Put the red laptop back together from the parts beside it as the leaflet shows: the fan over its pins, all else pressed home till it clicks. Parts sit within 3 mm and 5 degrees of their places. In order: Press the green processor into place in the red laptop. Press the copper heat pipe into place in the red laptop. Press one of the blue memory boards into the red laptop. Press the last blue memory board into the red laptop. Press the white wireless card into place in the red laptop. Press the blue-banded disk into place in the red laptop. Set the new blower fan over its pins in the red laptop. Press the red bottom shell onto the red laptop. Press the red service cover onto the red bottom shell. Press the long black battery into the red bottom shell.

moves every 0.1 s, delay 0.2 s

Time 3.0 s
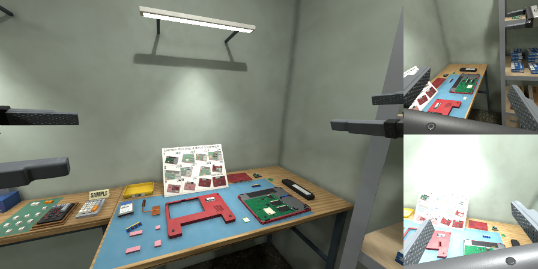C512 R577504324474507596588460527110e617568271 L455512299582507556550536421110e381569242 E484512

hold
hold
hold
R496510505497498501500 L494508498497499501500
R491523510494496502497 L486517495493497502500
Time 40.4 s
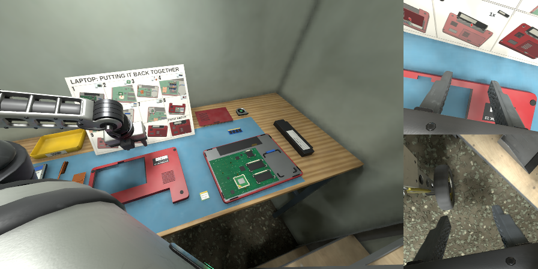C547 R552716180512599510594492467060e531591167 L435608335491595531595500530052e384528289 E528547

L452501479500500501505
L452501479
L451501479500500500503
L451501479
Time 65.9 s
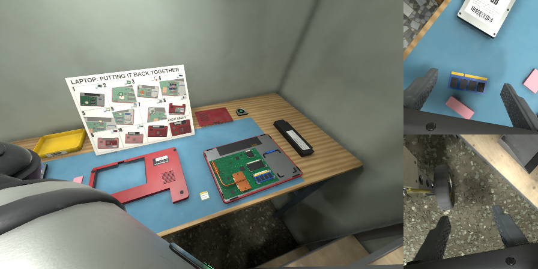C547 R552716180512599510594492467060e531591167 L369614284478595524573500568090e387498238 E528547

L500527500
L500517500
L500508500
hold
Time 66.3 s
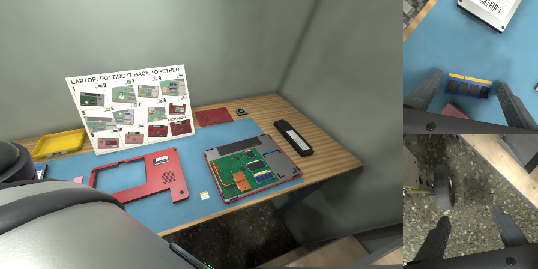C547 R553716180512599510594492467060e531591167 L369623284478595524572500569079e384508235 E528547

L499502500500500500477
hold
hold
hold
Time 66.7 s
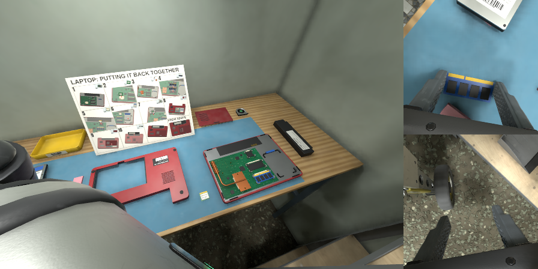C547 R552716180512599510594492467060e531591167 L369624284477595523572500569067e384510234 E528547

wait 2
L500488500
L500474500
L500467500e512462511
L500470501e513464513
L500482501e508479508
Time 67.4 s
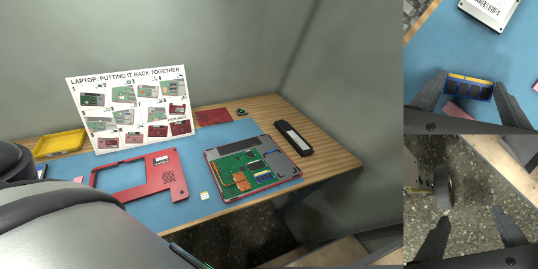C547 R553716180512599510594492467060e531591167 L369619284477595523572500569067e386504235 E528547

Le503493502
hold
hold
L508499509
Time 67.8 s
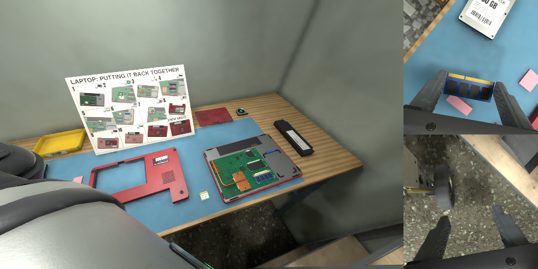C547 R552716180512599510594492467060e531591167 L369610284477595523572500569067e389494238 E528547

L516499518500501500500
L525500529500502500500
L532500538500503500500e488513516
L535499542500504500500
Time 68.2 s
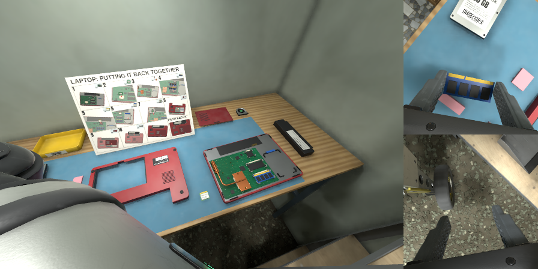C547 R552715180512599510594492467060e531591167 L372610287477595524572500569067e388495239 E528547

L535499541500504500500
L535499541500503499500
L536499541500503499500
L536500542500504500500
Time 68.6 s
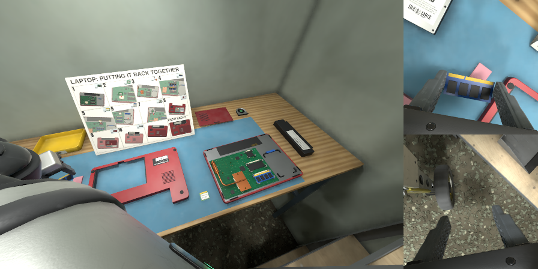C547 R552716180512599510594492467060e531591167 L387610305479595524576500565067e383503248 E528547

L536500541500504500500
L538499538501503500500
L541499535501503500500
L544499530500504500500
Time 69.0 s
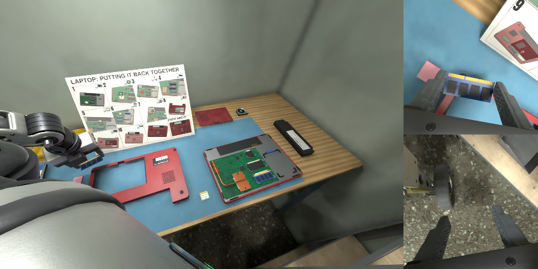C547 R552716180512599510594492467060e531591167 L403609323480595525579500561067e379512264 E528547

L547500525500504500500
L550500520500503500500
L552500516500503500500
L553500513500503500500
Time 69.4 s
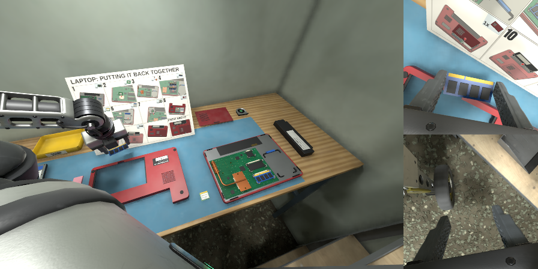C547 R552716180512599510594492467060e531591167 L422609336482595526582500557067e382523283 E528547

L553500511500504500500
L553500512500504499500
L553500512501503499500
L553500510501503500500e538519535
